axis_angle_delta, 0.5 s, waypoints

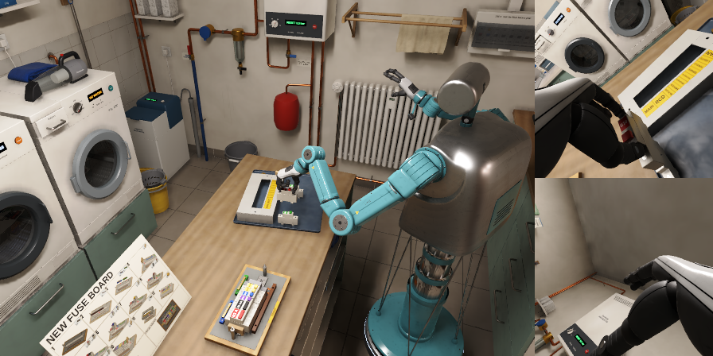R 529 -257 1294, 97 -11 -22, 25 32 91, 96, tips 15 -12 123, 21 106 124, 4 106 125. L 508 389 1021, 0 0 -100, -79 -62 0, 21, tips 15 -20 124, 17 -73 125, 5 -41 64. Base. Camera -467 1245 2014, 64 -50 -58, -63 -78 -3

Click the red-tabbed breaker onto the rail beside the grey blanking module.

right rotation: 0.16 0.02 -0.99 0.1; thumb: 0.0 0.0 0.0; index: 0.0 0.0 0.0; middle: 0.0 0.0 0.0
left position: -11.1 16.4 0.4; rotation: -0.01 0.01 -1.00 4.5; gripper: 0.7; thumb: 0.5 -4.2 -1.7; index: 0.5 4.2 -1.9; middle: 0.0 0.0 0.0
base: 0.0 0.0 0.0
